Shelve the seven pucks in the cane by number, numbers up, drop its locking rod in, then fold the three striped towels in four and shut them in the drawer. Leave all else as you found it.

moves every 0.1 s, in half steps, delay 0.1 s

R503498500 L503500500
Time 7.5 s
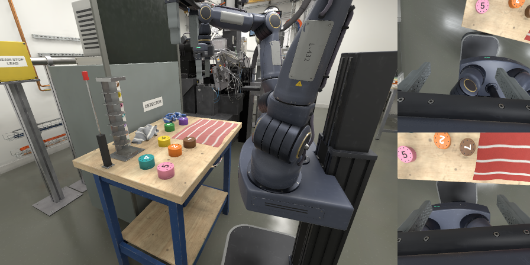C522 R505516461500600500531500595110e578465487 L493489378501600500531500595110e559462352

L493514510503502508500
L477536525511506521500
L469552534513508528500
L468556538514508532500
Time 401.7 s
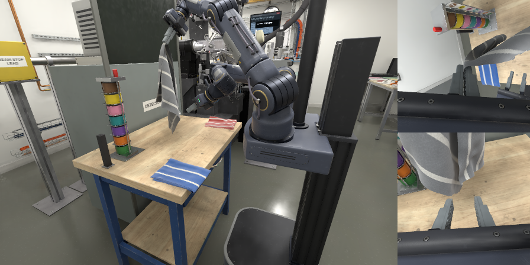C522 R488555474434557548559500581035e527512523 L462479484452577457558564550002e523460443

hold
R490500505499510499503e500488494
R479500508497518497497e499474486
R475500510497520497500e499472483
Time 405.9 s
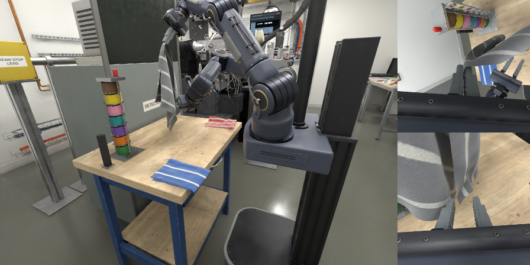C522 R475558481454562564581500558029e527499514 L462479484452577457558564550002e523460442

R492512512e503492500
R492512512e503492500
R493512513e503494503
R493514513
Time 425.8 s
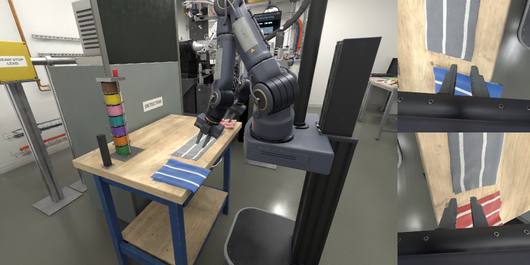C522 R539584516461588527419453535022e571481558 L499584434464590523582543462022e528455440

hold
hold
hold
B498500500
B490501500
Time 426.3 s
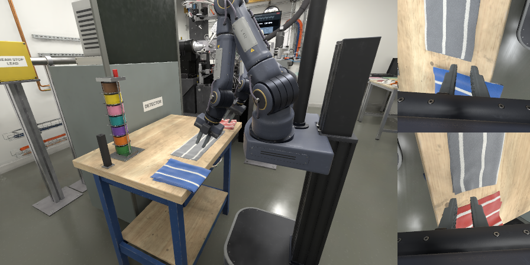C522 R539584516461588527419453535022e572481558 L499584434464591523582542461022e528455439

B480501500
B470502500
B460503500
B451503500
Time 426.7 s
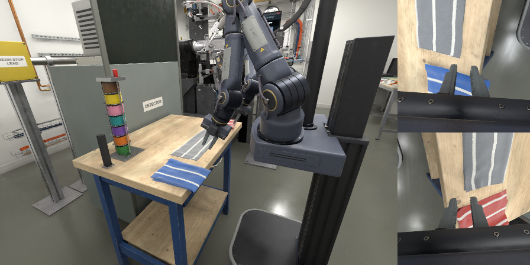C522 R548584511461588527419453535022e579481554 L508584429464591523582542461022e535455436

B445503500
B440504500
B436504500
B433504500
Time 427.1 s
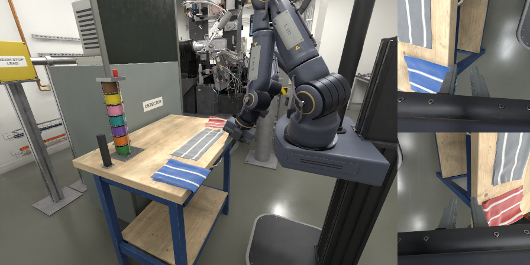C522 R569584498461588527419453535022e599481543 L529584417464591523582542461022e556455424

B434504500
B436504501
B438504501
B441504500
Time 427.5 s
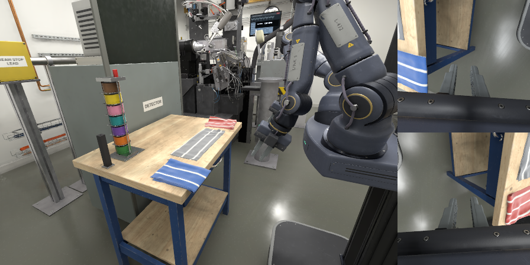C522 R594584484461588527419453535022e624481528 L554584403464590523582542462022e581455410

L503498497 B448503500
B458502500
B465502500
B475502500
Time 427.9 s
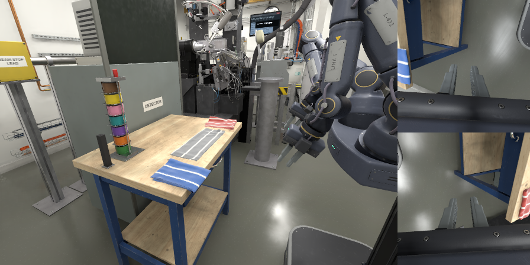C522 R613584473461588527419453535022e644481517 L573584392464590523582542462022e601455398

B486501500
hold
hold
hold
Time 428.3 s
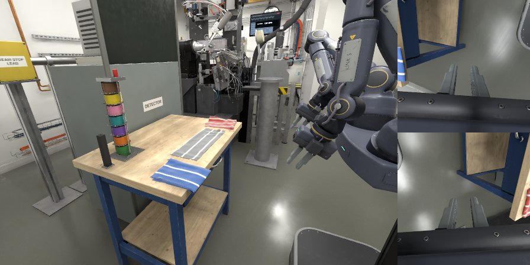C522 R617584471461588527419453535022e650481513 L577584390464590523582542462022e607455394

hold
hold
R503500497 L503500497
R501508499e500510500 L501508499e500510500
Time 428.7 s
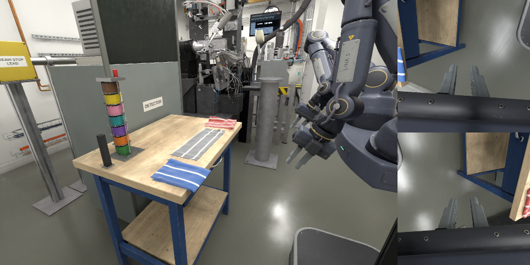C522 R617584471461588527419453535022e650481513 L577584389464590523582542462022e607455394

R501520499e501522499 L501522499e500522500
R501532499e503534500 L501534499e501534499
R501544499e499546501 L501544499e497546503
R501552499e492556503 L500550500e491554513
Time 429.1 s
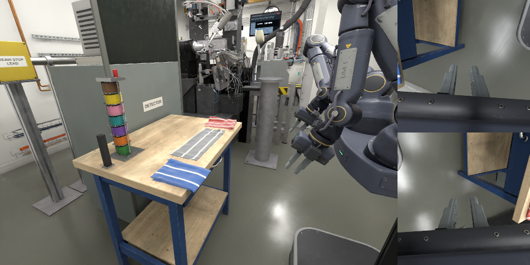C522 R617590471461588527419453535022e650486514 L577590389464591523582542462022e606460395

R501550499e492554503 L501550499e491554513
R500542500e497544500 L501544499e497544503
R501540499e501540499 L501540499e500540497
R501540499e501540499 L501538499e500540497
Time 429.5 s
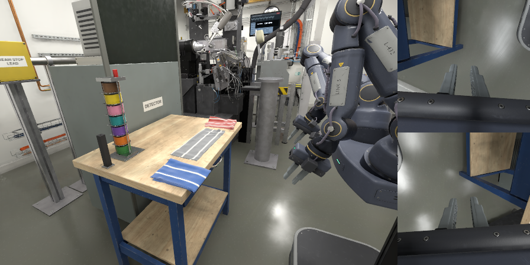C522 R617601471461588527419453535022e649499514 L577601389464591523582542462022e605473397

R501540499e500542500 L501540499e500542500
R501538499e501540501 L501540499e500540500
R501538499e503540500 L501538499e501540499
R501540499e500542500 L501540499e500542500
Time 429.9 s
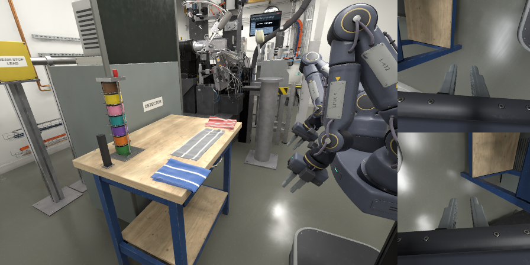C522 R617609471461588527419453535022e649506514 L577609389464591523582542462022e605480397

R501540499e500540500 L501540499e500542500
R501540499e500540500 L501540499e499542499
R501540499e500540500 L501540499e499540499
R501536499e503538500 L501538499e503536494
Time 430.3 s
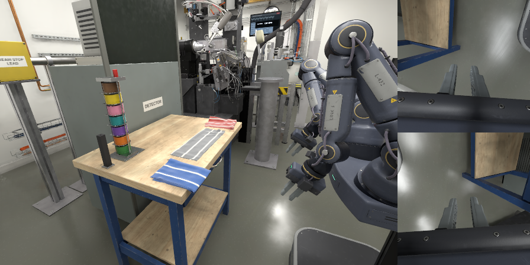C522 R617620471461588527419453535022e648518514 L577620389464590523582542462022e605492397

R501526499e513524495 L501526499e513524482
R501514499e510512495 L501514499e512512484
Re504504498 Le504504493
hold
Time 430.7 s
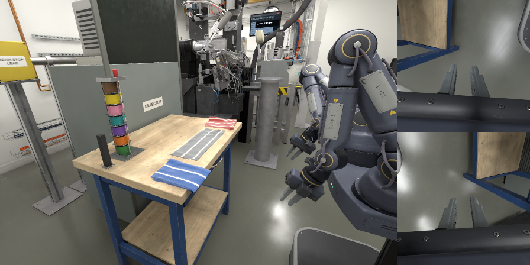C522 R617624471461588527419453535022e650521513 L577624389464590523582542462022e607495394

hold
hold
hold
R469496493503500508504
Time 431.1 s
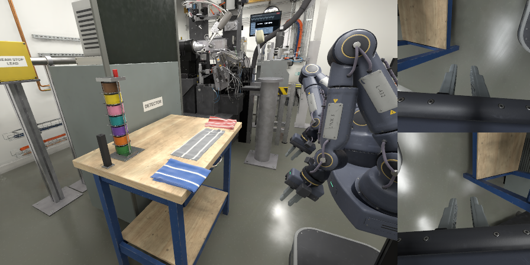C522 R617624471461588527419453535022e650521513 L577624389464591523582542462022e607495394

R437494486505502515507
R423492483505502518500
R424490485505502521510
R426490483505502521500
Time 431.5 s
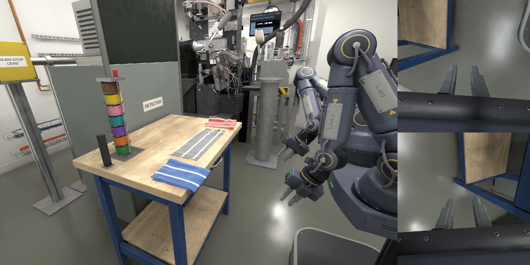C522 R604622468452582530425444534032e643524511 L577624389464591523582542462022e607495394

R424490482506502520504
R426490483506502520500
R426492486505502521504
R426494489505502521500
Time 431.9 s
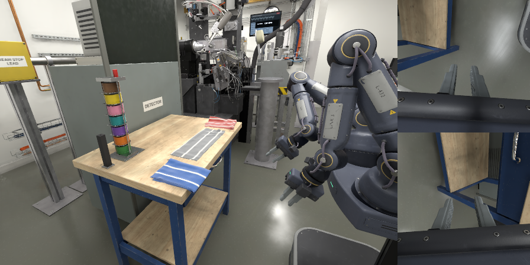C522 R585620465439572535436430533040e630531505 L577624389464591523582542462022e607495395

R426494489506502520500e464530483
R428498493508502518500
R425502496508502518500
R425504502508502515500
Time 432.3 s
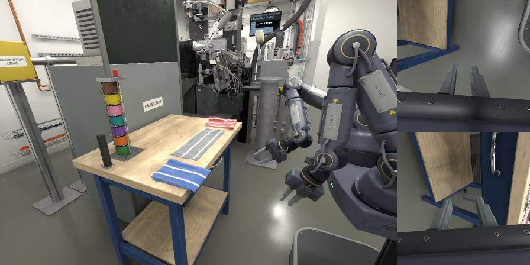C522 R571620463432562539446422530040e624536502 L577624389464591523582542462022e607495395

R427506503508502515504
R428508504508502515500
R429508506508502515500e474536478
R429508506511502515500e474538478
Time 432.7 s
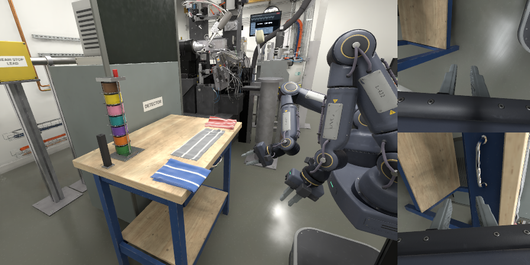C522 R554622464426552544455414526040e618541497 L577624389464591523582542462022e607495395

R428510507511504515500
R431510507508504515500
R435508506506502514500e476524467
R459506503505500510500e483512474
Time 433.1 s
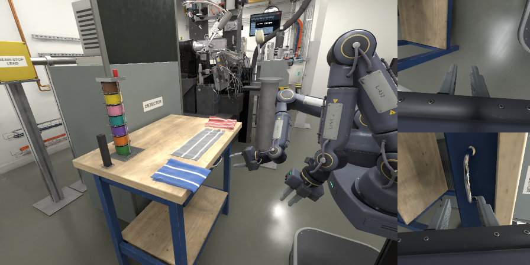C522 R538624466423540549466408521044e612549491 L577624389464591523582542462022e607495395

R487500499502500504503
hold
hold
hold
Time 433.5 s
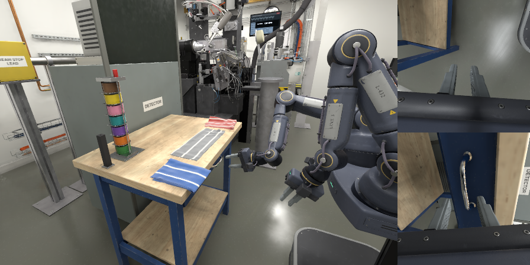C522 R535625466422537550469407520044e609551487 L577624389464591523582542462022e607495394

R501500501500500500495
hold
hold
hold
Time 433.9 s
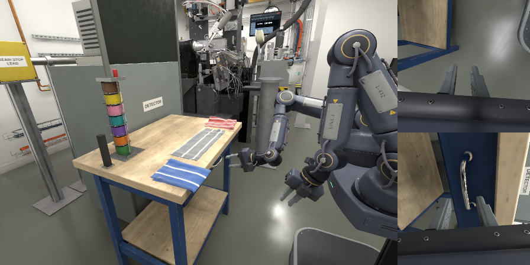C522 R535625466422537550469407520042e610551488 L577624389464591523582542462022e607495394

R488504508
R475510515
R471512520
R471512520e495506493
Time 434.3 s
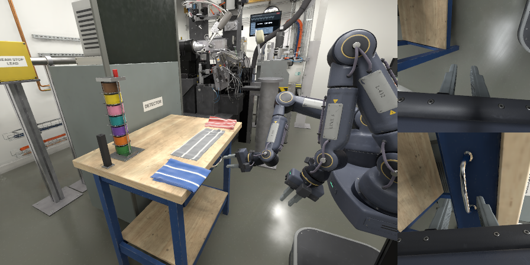C522 R530627469422537550469407520042e609552487 L577624389464591523582542462022e607495394

R471514520e494496486
R470514518500498500500e492500485
R470514518e495510493
R474512517e497514497
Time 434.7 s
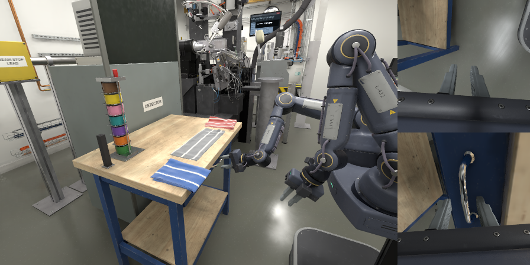C522 R524630473421537549469407520042e608552485 L577624389464590523582542462022e607495395

R485506511e499508499
Re500502500
hold
hold
R500498500500500500496
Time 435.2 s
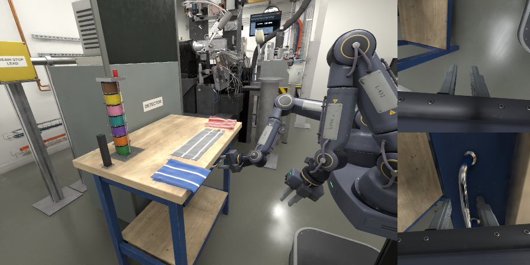C522 R521631475421537549468407520042e607554484 L577624389464591523582542462022e607495395

hold
R503498500
hold
R503498500500500500496
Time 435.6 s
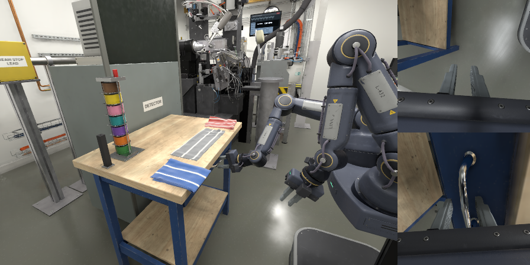C522 R521631475421537549468407520038e607554484 L577624389464591523582542462022e607495395

R500498500
R500498500500500500496
hold
R501498499500500500496
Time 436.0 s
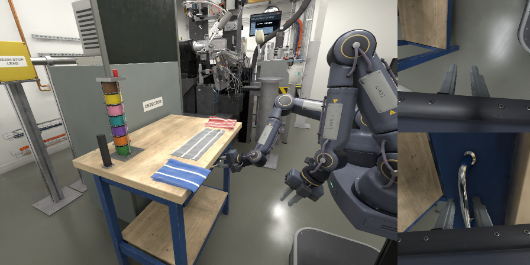C522 R521631475421537549468407520030e607554484 L577624389464591523582542462022e607495395

hold
R503498500500500500496
hold
R501498501500500500496
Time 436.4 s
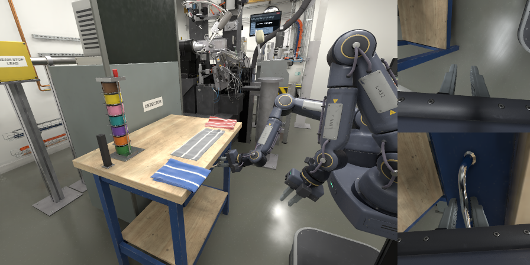C522 R521631475421538549468407520022e607554484 L577624389464591523582542462022e607495395

hold
R501498499500500500496
hold
R501500499500500500496
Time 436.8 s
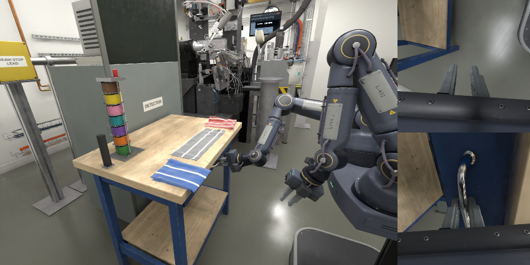C522 R521631475421538549468407520014e608554485 L577624389464591523582542462022e607495395

hold
R503502497500500500497
hold
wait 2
R519502491497500497500
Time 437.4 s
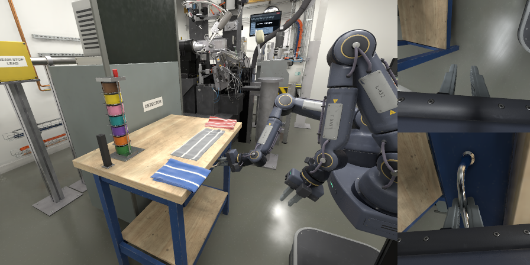C522 R521631475421537549468407519012e607554484 L577624389464591523582542462022e607495395

R535502483494500495500
R544504478494502492500
R546504477494502492500
R543504477493500493500e508492512
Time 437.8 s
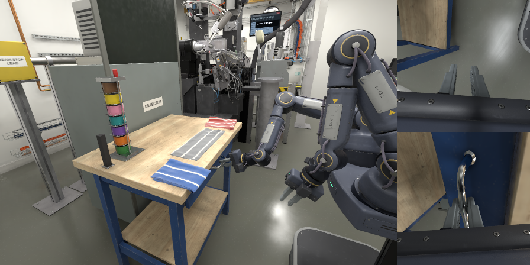C522 R528631472424542549464409522012e608551485 L577624389464590523582542462022e607495395

R542504478493500493500e508494512
R540504480493500493500
R542504478491500492500
R542504478491500492500
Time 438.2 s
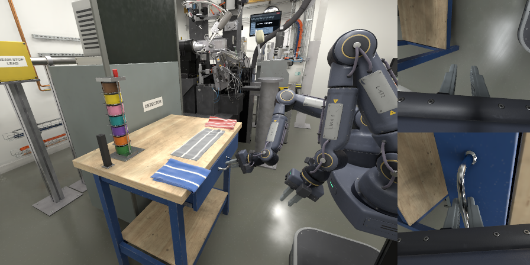C522 R535631468426547548460412524012e609549486 L577624389464591523582542462022e607495394

R542504478493500493500
R543504480493500493500
R543504480491500492500
R543506480491500492500
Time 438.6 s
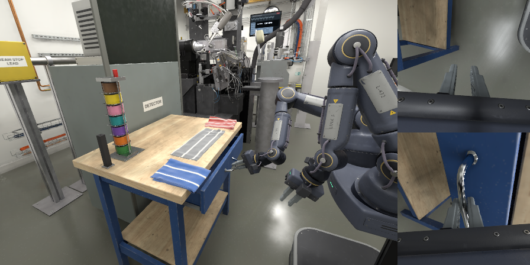C522 R543631464428552546456414527012e610546487 L577624389464591523582542462022e607495394

R543506480491500492500e506498511
R543506480491500492500
R543506480491500492500
R543506480494500492500
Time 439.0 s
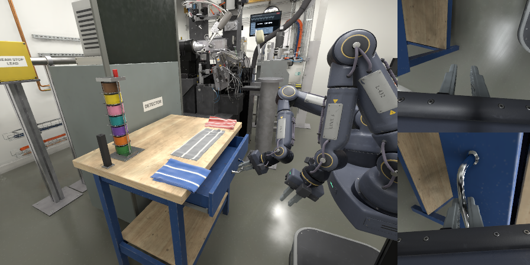C522 R551632460431557544451418530012e611545488 L577624389464591523582542462022e607495394

R540506480493500493500
R528506487
R514506494
hold
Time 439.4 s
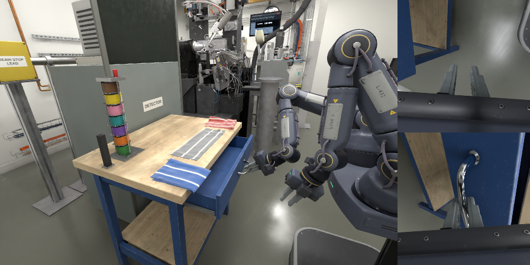C522 R557632457433560543449420531012e611543487 L577624389464590523582542462022e607495394

hold
R518502492494500495500
R532500486493500490500
R539500481493500490500
R537500483491502492500
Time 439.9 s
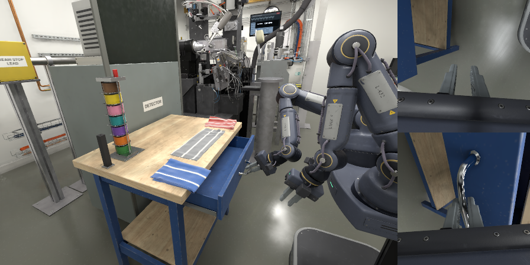C522 R561632455435564541445423533012e612542488 L577624389464591523582542462022e607495394

R536500481491502492500e505500510
R536500481493500493500
R537500483493500493500
R537500483491500492500
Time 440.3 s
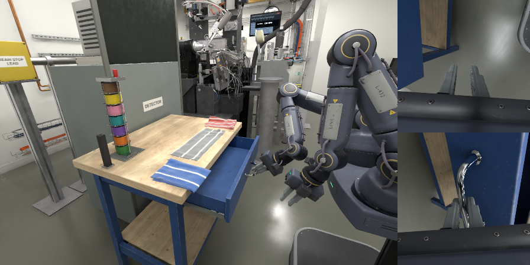C522 R567632452439568539441427535012e612541488 L577624389464591523582542462022e607495394

R535502483491502492500
R535502483493502493500
R536502481493500493500
R535502483491500492500
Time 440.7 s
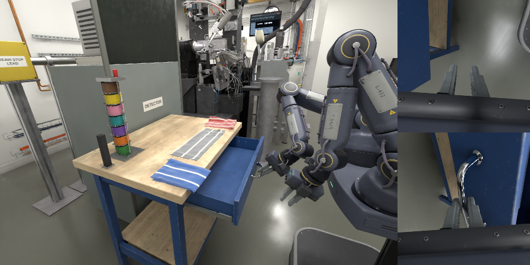C522 R574632449443573537437432538012e612540488 L577624389464591523582542462022e607495395

R524502489
hold
hold
hold
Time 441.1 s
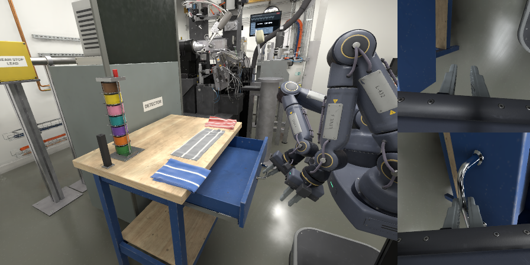C522 R578632447445576535435435539012e613540488 L577624389464591523582542462022e607495395

R513500495496502496500
R524500489494502495500e503504508
R529500486494502495500
R530500485494502495500
R529500486493502496500
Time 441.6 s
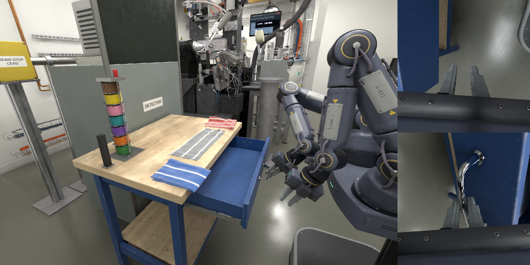C522 R582632445448579534433438541012e612540488 L577624389464591523582542462022e607495394

R528500487493502496500
R518500492
hold
hold
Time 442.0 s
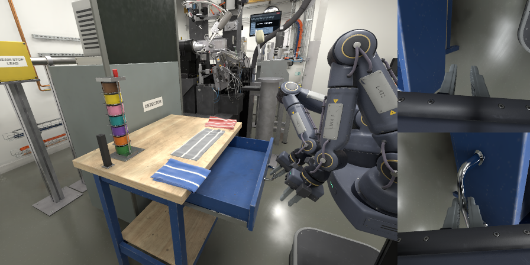C522 R586632443450580532431441542012e612540487 L577624389464591523582542462022e607495394

R514500494496502499500
R524500489494502497500
R530500485494500495500
R530500485494500495500
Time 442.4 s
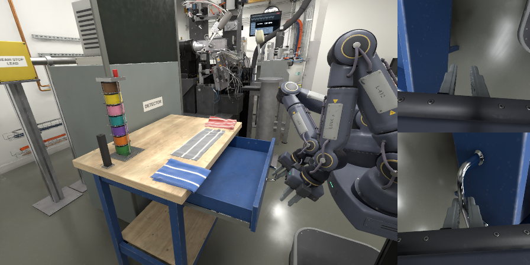C522 R590632441452582531430443542012e612540486 L577624389464591523582542462022e607495394

R529500486494502497500
R528500487494502497500e499510504
R518500492
hold
